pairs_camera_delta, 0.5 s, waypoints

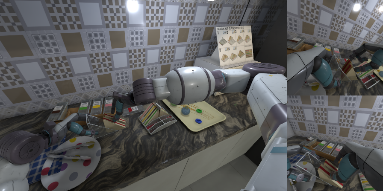R -150 98 593, -43 81 40, -34 -55 76, 20, tips 21 30 153, 23 86 155, 9 54 93. L -238 152 565, 72 34 60, 38 52 -76, 52, tips 21 -22 153, 30 -93 155, 6 -94 154. Base. Head -34 35. Camera 595, 0 -82 -57

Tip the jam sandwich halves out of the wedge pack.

R: position x=-17 y=+4 z=-7 rotation rx=+0.1 ry=+0.0 rz=+0.0 grip=+1 thumb thumb_x=+0 thumb_y=+0 thumb_z=+0 index index_x=+0 index_y=+0 index_z=+0 middle middle_x=+0 middle_y=+0 middle_z=+0 | L: position x=+0 y=+0 z=-1 rotation rx=+0.1 ry=+0.1 rz=-0.1 grip=-15 thumb thumb_x=+3 thumb_y=-38 thumb_z=-10 index index_x=-1 index_y=+27 index_z=-6 middle middle_x=+0 middle_y=+14 middle_z=-4 | base forward=+0 left=+0 turn_left=+0.0
